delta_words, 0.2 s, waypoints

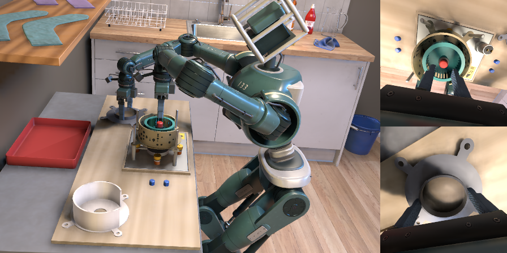R -207 758 1587, 1 100 0, 17 0 99, 100. L -47 607 1295, 1 100 0, -3 0 100, 36. Base. Camera 800, 4 45 89, 100 -9 0

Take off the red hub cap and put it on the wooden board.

R down 12 tipaway 0 close 9 L right 0 B500500500
